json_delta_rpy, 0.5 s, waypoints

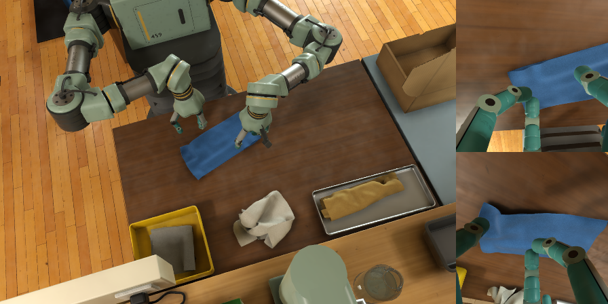R 393 10 899, 17 11 -98, 1 99 11, 38, tips 0 -64 147, 8 4 147, -8 4 147. L 471 161 899, -11 -11 -99, 55 -84 3, 38, tips 0 63 147, 7 -4 147, -7 -4 147. Base. Camera 1003 17 1953, -42 5 -91, 27 96 -7

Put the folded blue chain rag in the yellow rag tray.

{"right": {"position": {"x": -4.3, "y": 63.0, "z": -46.4}, "rotation": {"roll": -6.1, "pitch": -1.9, "yaw": 17.8}, "grip": 0.26, "thumb": {"thumb_x": 0.0, "thumb_y": 0.0, "thumb_z": -0.2}, "index": {"index_x": -1.1, "index_y": 0.0, "index_z": -0.9}, "middle": {"middle_x": 0.7, "middle_y": -0.3, "middle_z": -0.4}}, "left": {"position": {"x": -5.2, "y": -57.4, "z": -46.1}, "rotation": {"roll": -0.2, "pitch": 3.6, "yaw": -15.7}, "grip": 0.26, "thumb": {"thumb_x": 0.0, "thumb_y": 0.3, "thumb_z": 0.0}, "index": {"index_x": 0.4, "index_y": -0.2, "index_z": -0.1}, "middle": {"middle_x": 0.1, "middle_y": 0.1, "middle_z": -0.6}}, "base": {"forward": 0.0, "left": -0.1, "turn_left": 0.0}}
